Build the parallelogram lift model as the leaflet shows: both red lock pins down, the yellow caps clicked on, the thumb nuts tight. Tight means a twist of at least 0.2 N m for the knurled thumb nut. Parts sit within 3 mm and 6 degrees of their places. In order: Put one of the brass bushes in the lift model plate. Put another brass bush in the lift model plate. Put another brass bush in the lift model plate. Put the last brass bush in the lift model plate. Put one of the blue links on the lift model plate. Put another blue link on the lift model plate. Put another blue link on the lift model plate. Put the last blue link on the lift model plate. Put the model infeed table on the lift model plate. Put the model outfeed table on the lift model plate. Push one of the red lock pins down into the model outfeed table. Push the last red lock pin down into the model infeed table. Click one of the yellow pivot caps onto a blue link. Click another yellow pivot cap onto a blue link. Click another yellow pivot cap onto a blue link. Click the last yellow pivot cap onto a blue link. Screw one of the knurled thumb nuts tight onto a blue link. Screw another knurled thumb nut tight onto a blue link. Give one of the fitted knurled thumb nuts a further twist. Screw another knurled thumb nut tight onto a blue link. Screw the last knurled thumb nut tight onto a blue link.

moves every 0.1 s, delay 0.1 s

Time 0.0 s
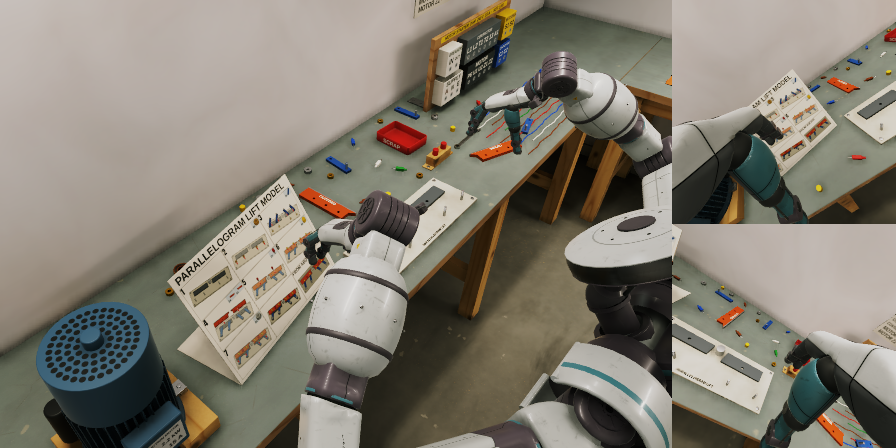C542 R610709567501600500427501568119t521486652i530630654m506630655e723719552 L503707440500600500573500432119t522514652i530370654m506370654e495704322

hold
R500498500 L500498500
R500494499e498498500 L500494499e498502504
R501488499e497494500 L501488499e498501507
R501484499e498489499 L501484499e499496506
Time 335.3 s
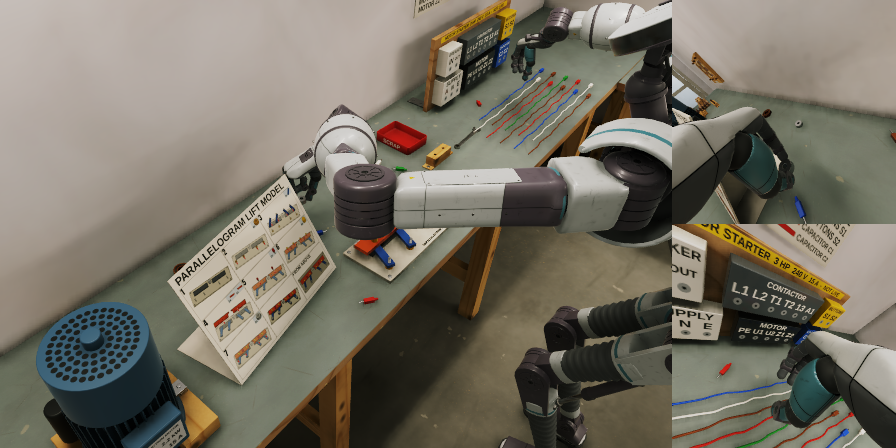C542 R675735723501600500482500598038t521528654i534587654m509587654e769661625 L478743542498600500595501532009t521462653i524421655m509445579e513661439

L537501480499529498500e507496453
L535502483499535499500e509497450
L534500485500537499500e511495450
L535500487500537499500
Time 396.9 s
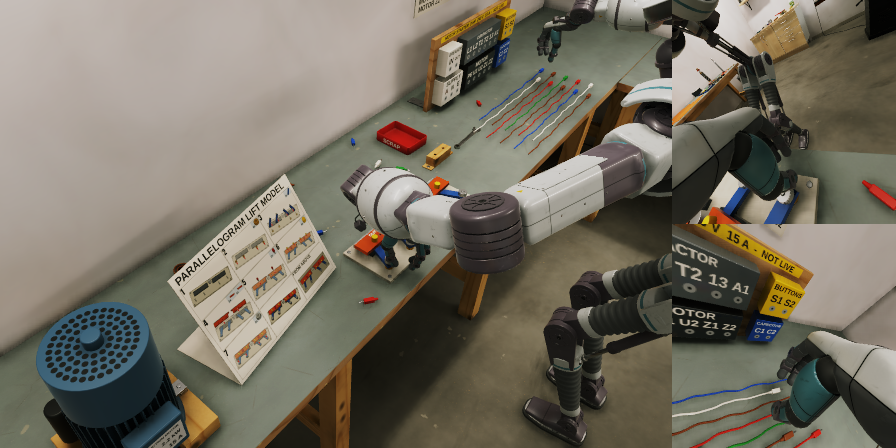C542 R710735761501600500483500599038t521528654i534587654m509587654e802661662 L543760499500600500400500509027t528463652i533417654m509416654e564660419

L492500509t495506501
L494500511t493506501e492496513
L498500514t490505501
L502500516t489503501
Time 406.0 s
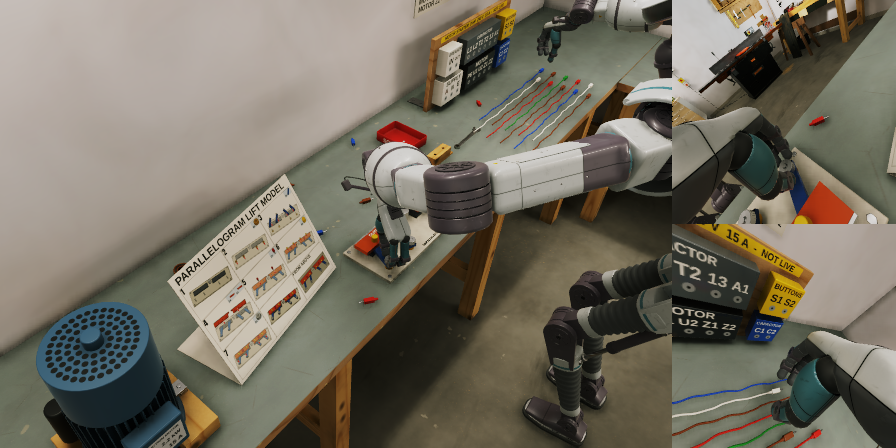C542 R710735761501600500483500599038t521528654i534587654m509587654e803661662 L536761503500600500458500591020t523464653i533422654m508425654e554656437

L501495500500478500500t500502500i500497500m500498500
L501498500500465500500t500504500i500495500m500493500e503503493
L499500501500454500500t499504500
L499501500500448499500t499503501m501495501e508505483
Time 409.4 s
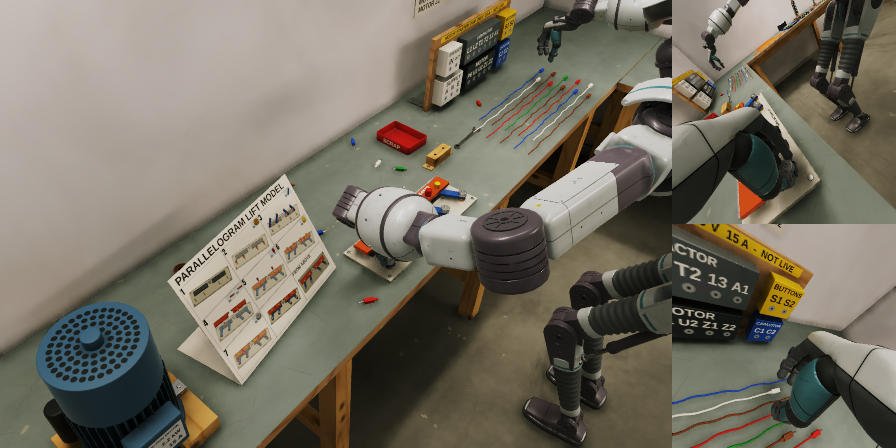C542 R710735761501600500483500599038t521528654i534587654m509587654e803660662 L535761503499600500421500438016t523462653i533424654m509426653e571661408

L501501500499542499500t501475491i498512496m499510495
L501501500499543499500t500473491i498513496m499511496e476495536
L501500500499538500500m500511495
L501500500499530500500t499473490i498514495
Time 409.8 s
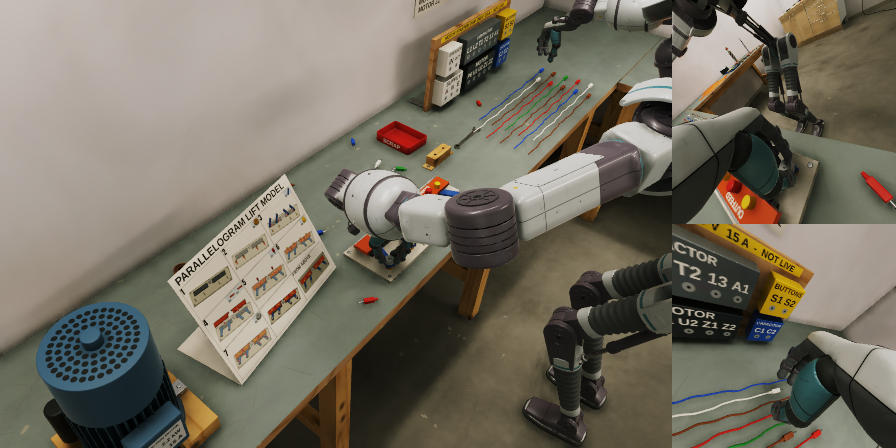C542 R710735761502600500483500599038t521528654i534587654m509587654e803660662 L535761504500600501400500492015t525461653i533423654m508427653e562660421

L501501499499518500500t497474491m500510495
Lt496475491i498514495m500509496
hold
Lt495476491i498513495m500508496
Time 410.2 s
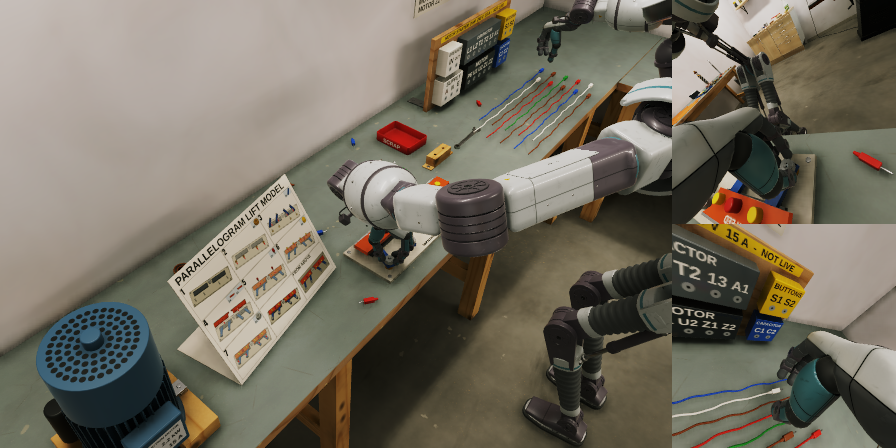C542 R710735761501600500483500599038t521528654i534587654m509587654e803661662 L535761504500600500401500513015t526461653i533423654m508428653e559659427

Lt495480493i499511496m500506497
L500499498t498491498i499505499m500503499
Lt501500500i500500501m500499500
L500496498t500501500i500499500
L500494499
L500494499500493500500t500500499i500499499m500500499
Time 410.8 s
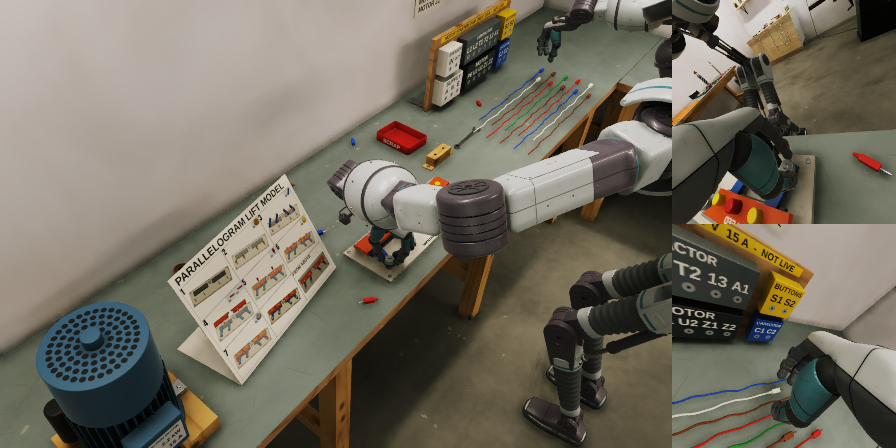C542 R710735761501600500483500599038t521528654i534587654m509587654e803661662 L535760504500600500401500513019t526463653i534422654m508426654e559659426

L500497500500483501500t500502500i500497500m500498500
L500499499500472501500t498505500i500495500m500492500e512501480
L500500499500464500500t497504501i500496501m501492501
L500500499501459500500m501493501
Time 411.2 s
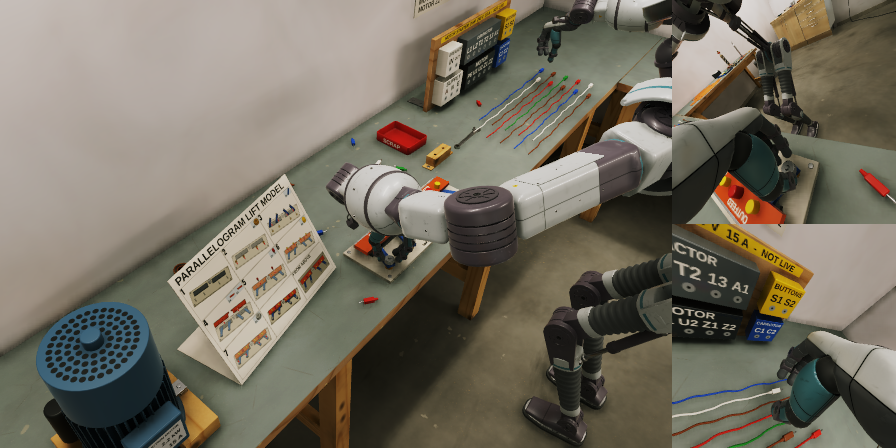C542 R710735761501600500483500599038t521528654i534587654m509587654e803660662 L535759503499600499401499485025t525466653i534418654m508421653e562659421

L501500499501458500500t497501500
L500499500501463500500
L500500500501471500500
L500502500501483500500
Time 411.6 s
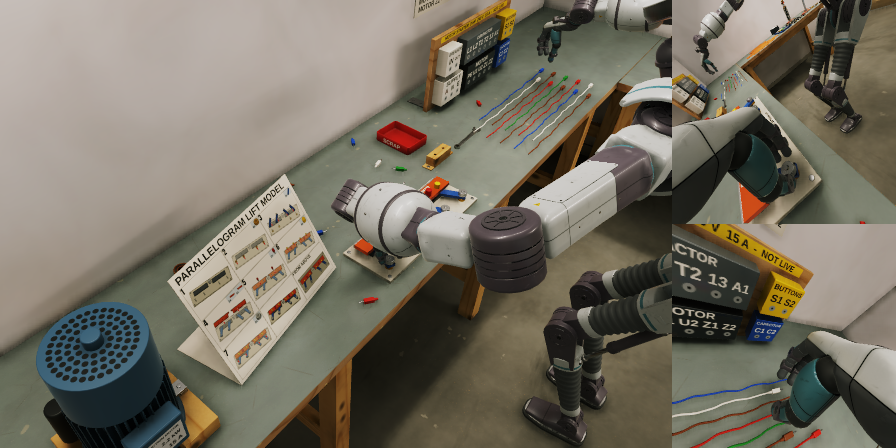C542 R710735761501600500483500599038t521528654i534587654m509587654e802660662 L536759503500600499424499435030t522467653i534417655m509417654e571661409

L500504500i500499500
L500506500
L500506500i500502500
Lt500496500i500506500m500504500
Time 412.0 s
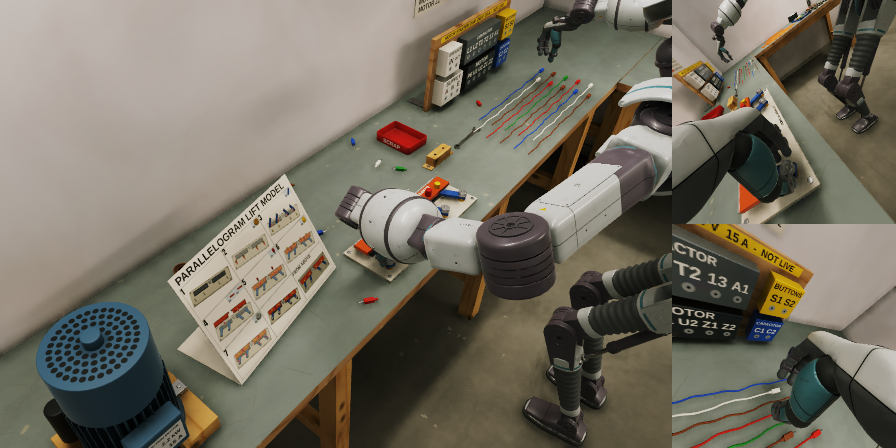C542 R710735761501600500483500599038t521528654i534587654m509587654e803660662 L536761503500600499431499428030t522467653i534416655m509417654e573661406

hold
Li500506499m500504500
Lt500502500i500504500m500504500
Lt500502500m500504500
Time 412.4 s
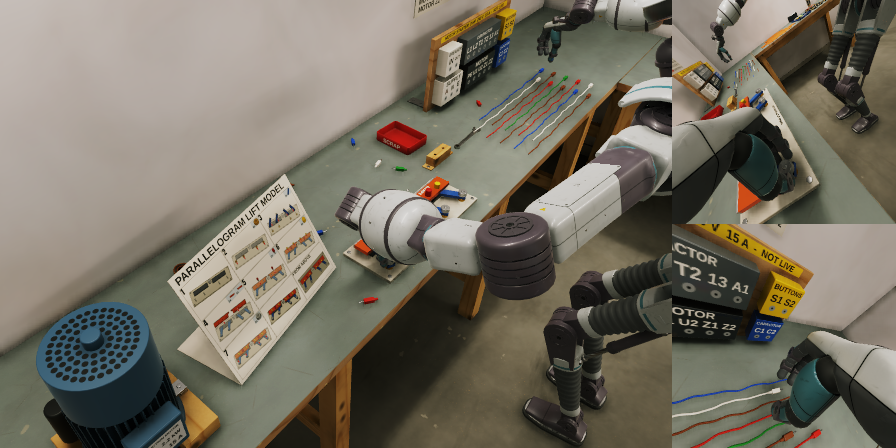C542 R710735761501600500483500599038t521528654i534587654m509587654e802660662 L536761503499600499430499428023t522465653i534423654m509421654e573661406

Lt500497500i500501500m500501500
Lt501484497i499506498m499504498
Lt502480495i498508497m499506497
Lt502481494i498509497m499507497
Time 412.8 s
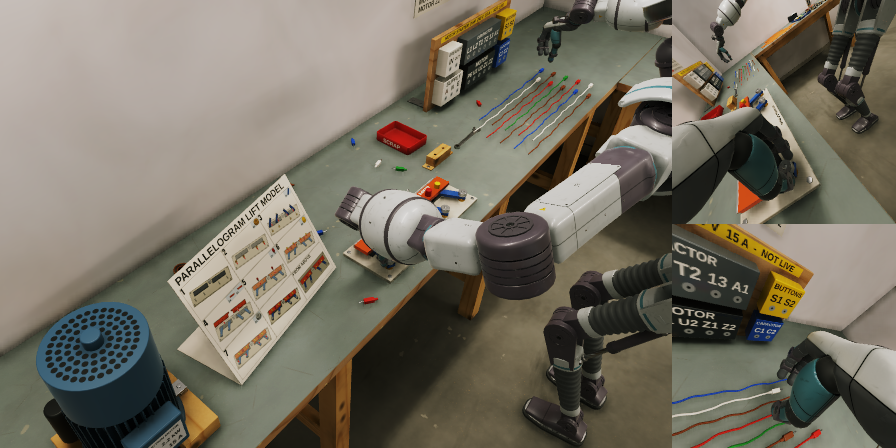C542 R710735761501600500483500599038t521528654i534587654m509587654e803660662 L535761503499600499430499428018t522463653i534424655m509424654e573661406

Lt502480493i498510496m500507497
Lt502478492i498512495m500508496
Lt502475491i498513495m500510496
Lt503469488i498516494m499512494
L500499501500506500500t503465486i497518494m499514494
L500500501501515500500t503465486i497519494m499515494e488496513
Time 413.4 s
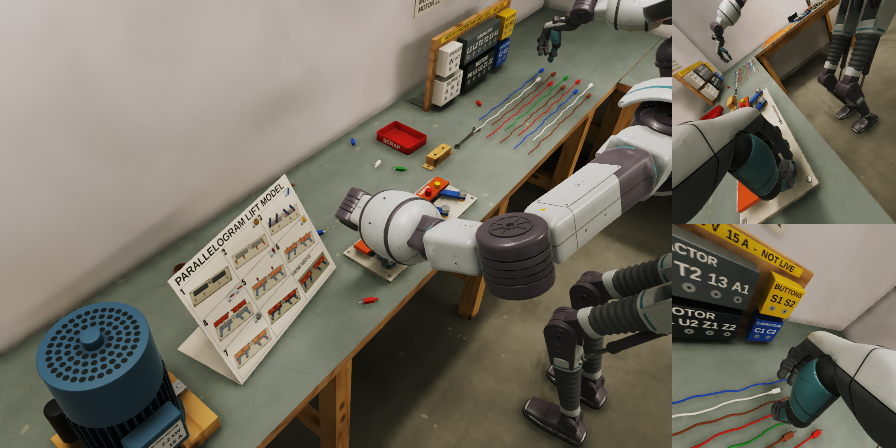C542 R710735761501600500483500599038t521528654i534587654m509587654e802660662 L535761503499600499430499429016t522461652i534425654m508425653e573661406

L500500501500527500500t503466487i497518494
L500500501500537500500t501468488i498517494m500513495
L501500501499543500500t499472490i497515494m501511495
L501500501499544500500t497476491i497513495m501507496e476496536
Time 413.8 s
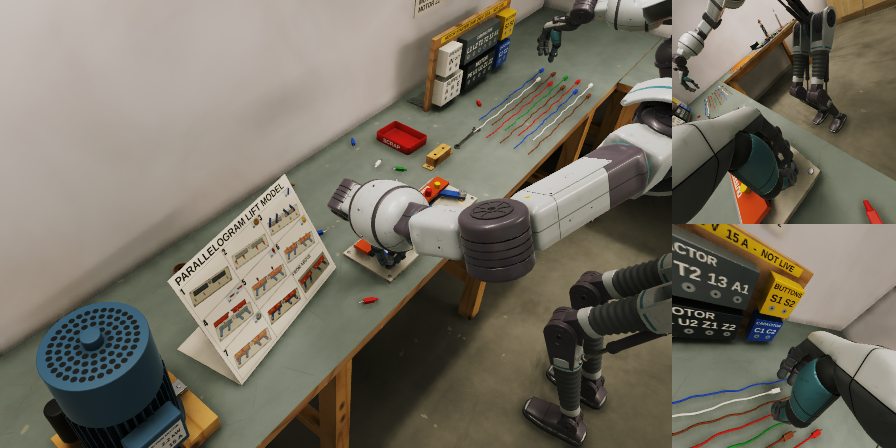C542 R710735761501600500483500599038t521528654i534587654m509587654e803660662 L535761503499600501407500463014t526461653i535425655m507428653e567660414

L501500500499539500500t495480493i497512496m501504498
L501500499499530500500t494482495i498511497m501502499
L501500498499518500500t492483494i498514495
L501500498499508500500i498515495m501501499
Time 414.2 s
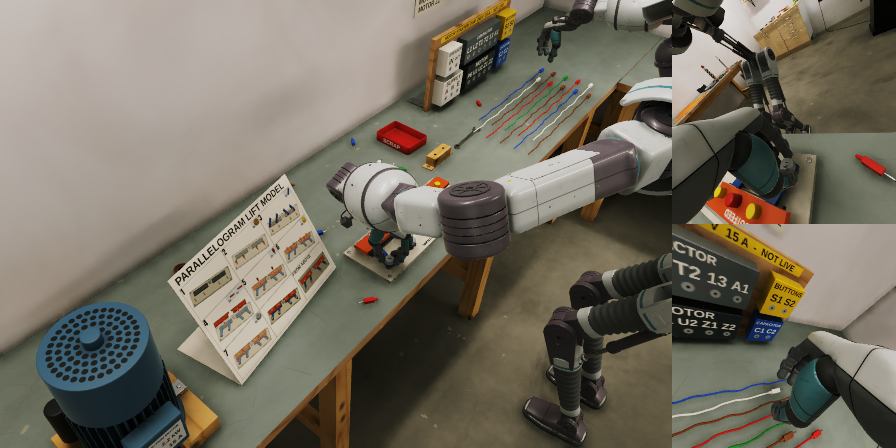C542 R710735761501600500483500599038t521528654i534587654m509587654e803660662 L535761504500600501400500510015t527461653i534422655m508429652e560659425

L501500497499503500500t491484494i498514495m501500499
Lt491481493i498515495m501501499
L500499497t494482495i498514496
L500492497t497492498i499506499m500501500
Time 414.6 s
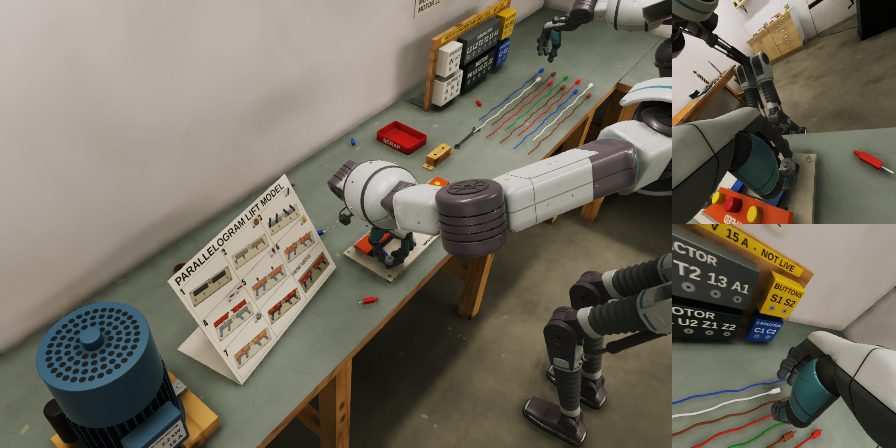C542 R710735761501600500483500599038t521528654i534587654m509587654e803660662 L535761504500600501401500513015t526462653i534422655m508429652e559659427

L500484497t500501500i500499500m500499500
L497478503500493500500e502493496
L493478510500483500500t502504501i500496501m500501499e503493495
L488481518500473500500t499507501i500494500m500492501e501496498
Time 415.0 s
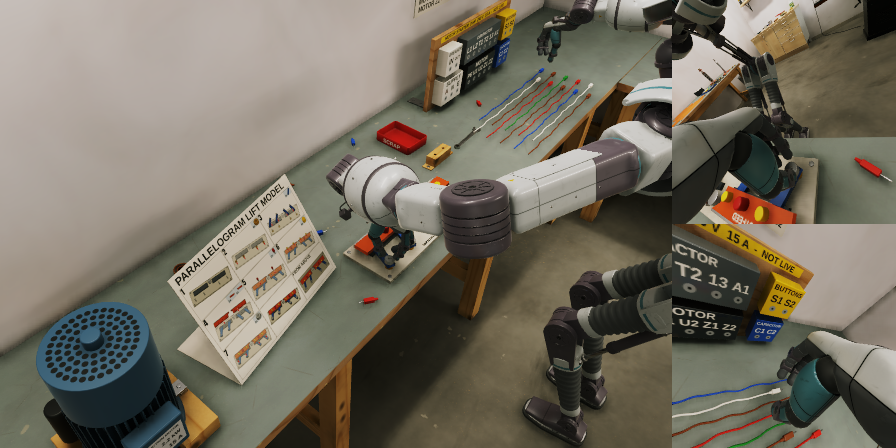C542 R710735761501600500483500599038t521528654i534587654m509587654e802661662 L535755504500600500400500506016t526461652i534422655m508428652e560658425

L484486524500467500500t497509501i500492500m501487502
L481490527500465500500t496511500i500490499m501485501
L480491527501464500500t497512500i500490500m501486501
L480492527501464500500t498512500i500489500m500488501e503498495
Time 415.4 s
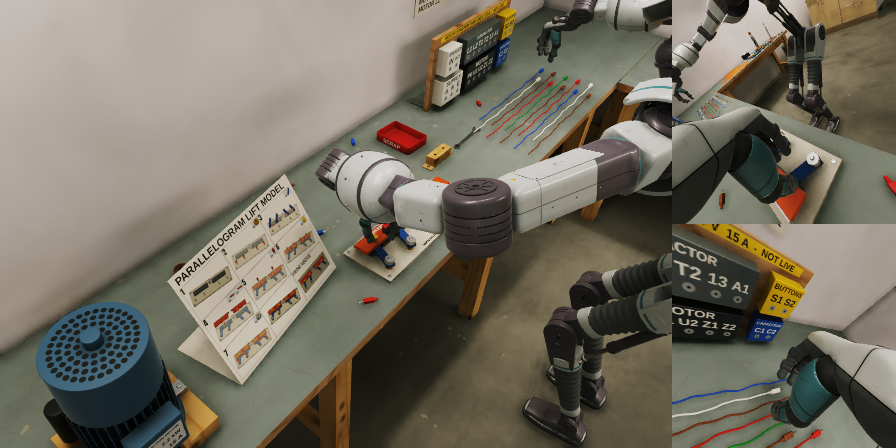C542 R710735761501600500483500599038t521528654i534587654m509587654e803661662 L528749514500600499408499461038t523472653i533412655m509414654e560657424

L481492528501464500500t499512500i500489500m500488500e503497495
L481493529501464500500t499511500i500489500m500489500e503498495
L480494528501464501500e503499495
L480494528501464501500t500503500e503498495
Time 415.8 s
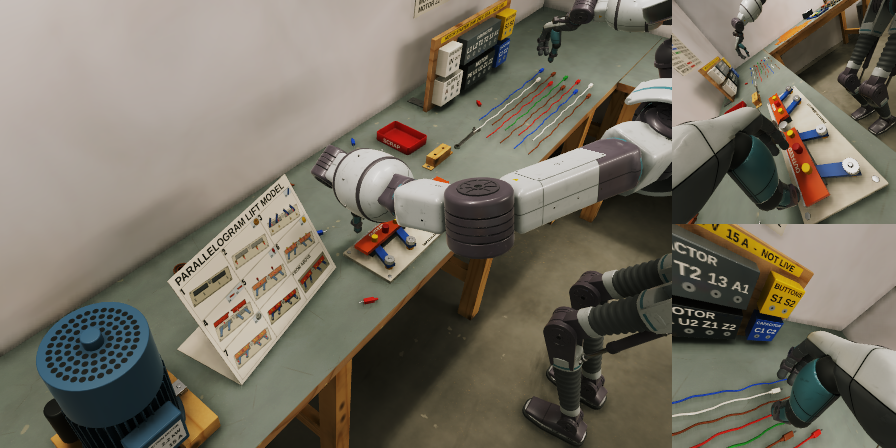C542 R710735761501600500483500599038t521528654i534587654m509587654e803661662 L520746526501600499439500421066t521486653i533399655m509399654e561656423

L480493528501464501500e502496497
L481494528501464501500e502496497
L481494528501464501500e500494500
L483495527501466501500e497492505
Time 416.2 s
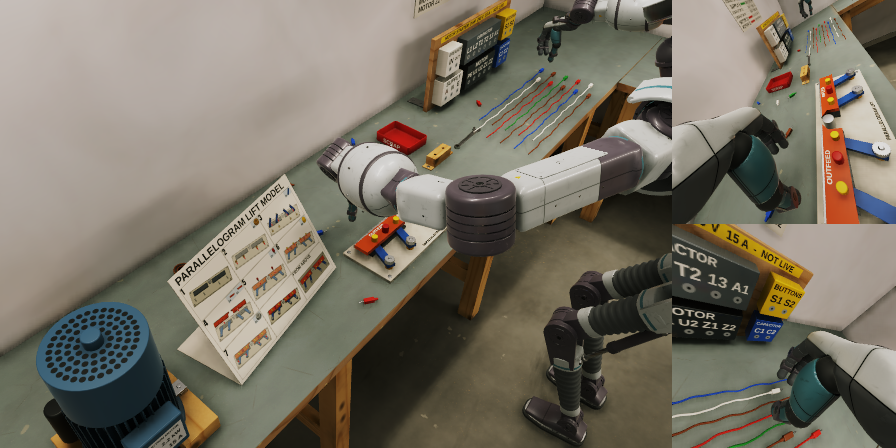C542 R710735761501600500483500599038t521528654i534587654m509587654e802660662 L512743538501600499487499401070t522487653i533397655m509397654e561654423

L483494525501469502500e495488508
L485495523501471502500e495487512
L486495522501472501500e493490514
L486495522501473501500e492498513
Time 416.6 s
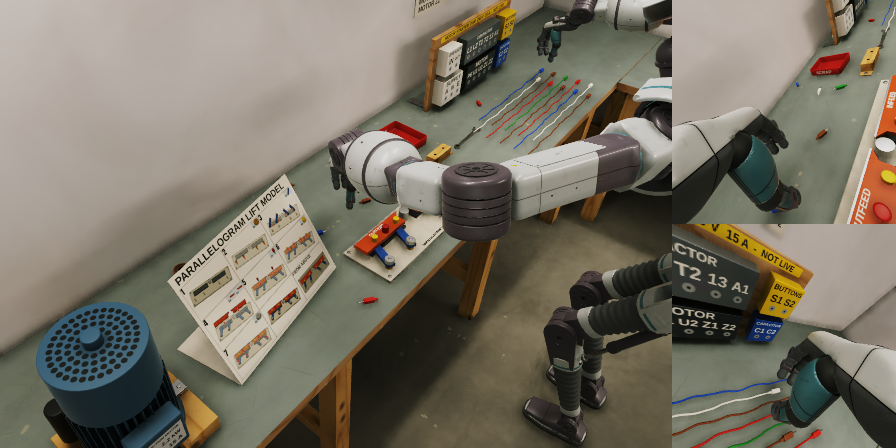C542 R710735761501600500483500599038t521528654i534587654m509587654e803660662 L505741548501600499531499405070t522487653i533397655m509397654e559650427

Re501500500 L485495523500473501500e492506515
Re499500500 L484496523500471501500e490511518
L484496525500470501500e489514523
L483495526500468502500e487512529
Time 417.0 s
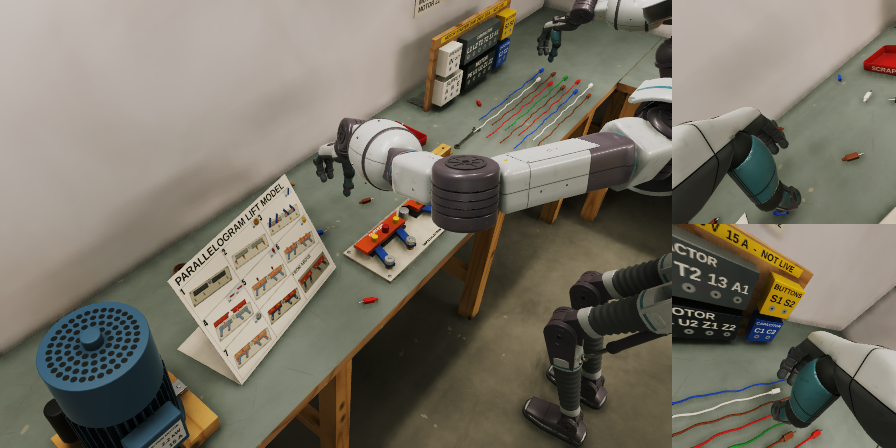C542 R710735761501600500483500599038t521528654i534587654m509587654e803660662 L499739557501600500566499425070t522487653i533397655m509397654e556651434

L481494528500470502500e485503538
L481495528500479502500e486498539
L482494527499489501500e489498534
L487497520499496501500e493501523
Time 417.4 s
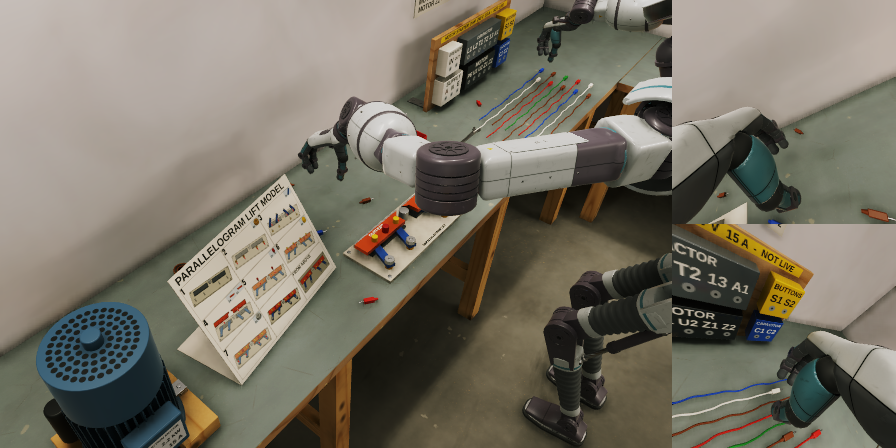C542 R710735761501600500483500599038t521528654i534587654m509587654e802660662 L492737567501600501587500451070t522487653i533397655m509397654e550653447

L491497513e496498515
Le498500507
hold
hold
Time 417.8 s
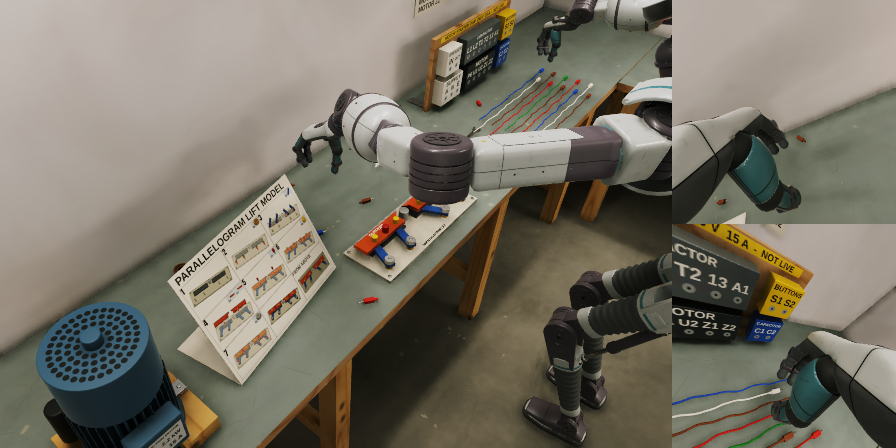C542 R710735761501600500483500599038t521528654i534587654m509587654e802660662 L488735573500600500589500454070t522487653i533397655m509397654e548652455

hold
hold
hold
hold
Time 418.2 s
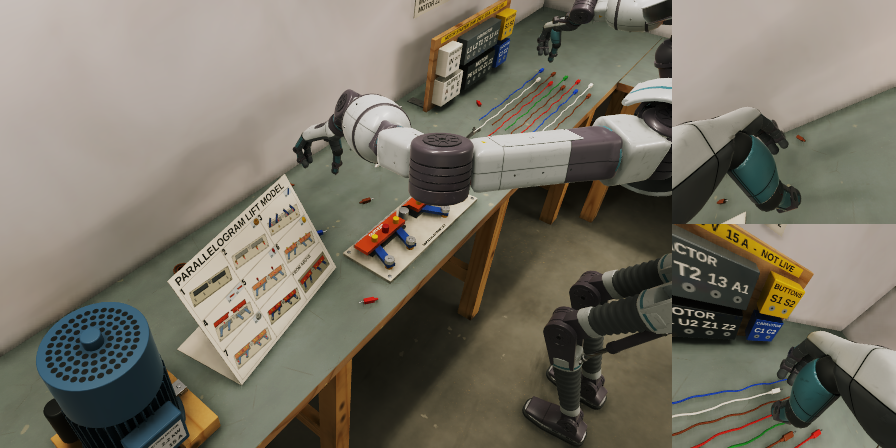C542 R710735761501600500483500599038t521528654i534587654m509587654e803661662 L488736573500600500589500454070t522487653i533397655m509397654e548653454

hold
hold
hold
hold
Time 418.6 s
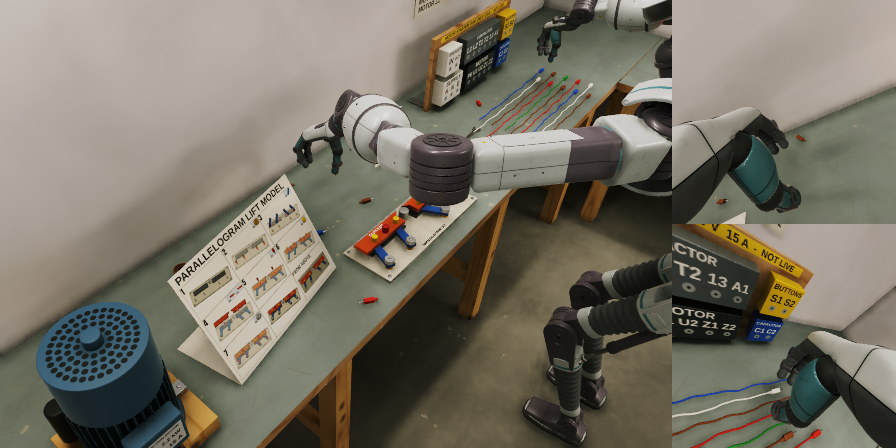C542 R710735761501600500483500599038t521528654i534587654m509587654e803661662 L488736573500600500589500454070t522487653i533397655m509397654e548653454

hold
hold
hold
hold
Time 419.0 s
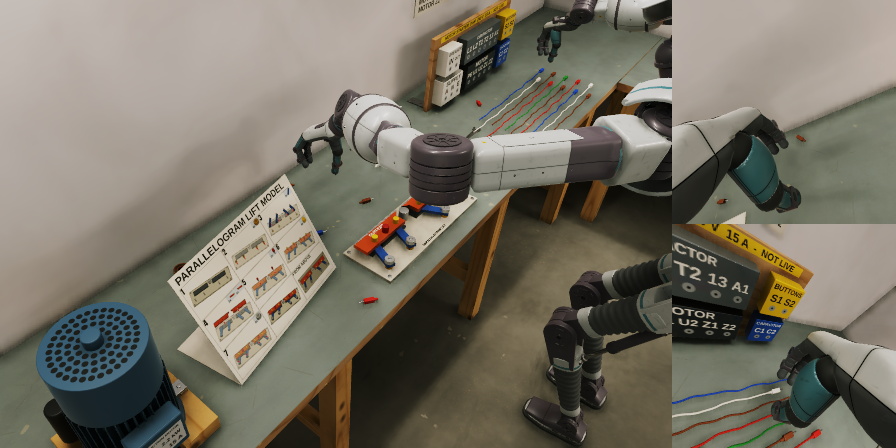C542 R710735761501600500483500599038t521528654i534587654m509587654e803661662 L488736573500600500589500454070t522487653i533397655m509397654e548653454

done
